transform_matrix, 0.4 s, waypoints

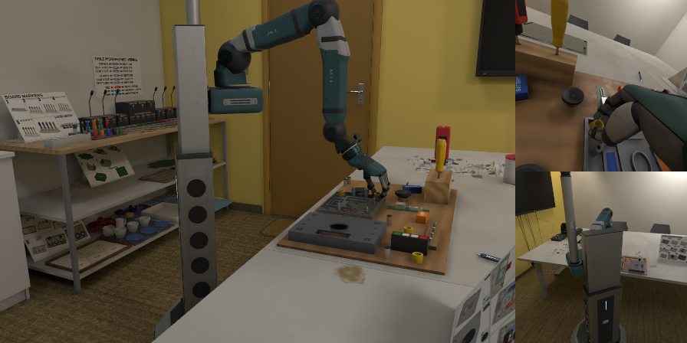R 454 -314 44, 30 14 -94, 41 -91 0, 15, tips 15 31 124, 21 60 125, 4 62 125. Base. Camera -194 -1507 416, 21 95 -22, 98 -22 -1
matrix: 0.861 0.407 0.305 0.454 0.382 -0.914 0.139 -0.314 0.335 -0.003 -0.942 0.044; gripper: 0.015; thumb: 0.015 0.031 0.124; index: 0.021 0.060 0.125; middle: 0.004 0.062 0.125
base: 0.000 0.000 0.000

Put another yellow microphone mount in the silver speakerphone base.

matrix: 0.861 0.408 0.305 0.454 0.383 -0.913 0.140 -0.314 0.336 -0.004 -0.942 0.044; gripper: 0.019; thumb: 0.016 0.028 0.124; index: 0.021 0.063 0.125; middle: 0.004 0.065 0.125
